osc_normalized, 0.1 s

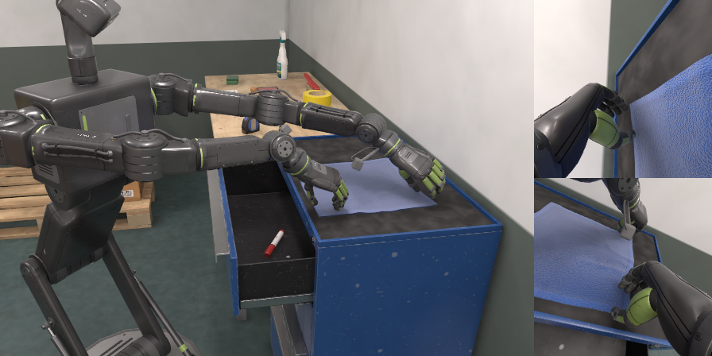R 554 285 994, -7 26 -96, 81 58 10, 35, tips 15 22 124, 21 72 125, 4 72 125, -12 73 122, -27 75 109. L 740 493 991, 27 48 -83, -94 32 -12, 36, tips 15 -21 125, 21 -72 126, 4 -72 125, -12 -73 122, -27 -75 109. Camera 1060 -658 1560, -53 73 -43, 81 59 0

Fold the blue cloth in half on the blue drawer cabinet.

[0.002, -0.001, -0.025, 0.000, 0.000, 0.000, 0.26, 0.000, 0.000, 0.000, 0.000, 0.000, 0.000, 0.000, 0.000, 0.000, 0.000, 0.000, 0.000, 0.000, 0.000, 0.000, 0.000, 0.001, -0.026, 0.000, 0.000, 0.000, 0.25, 0.000, 0.000, 0.000, 0.000, 0.000, 0.000, 0.000, 0.000, 0.000, 0.000, 0.000, 0.000, 0.000, 0.000, 0.000]
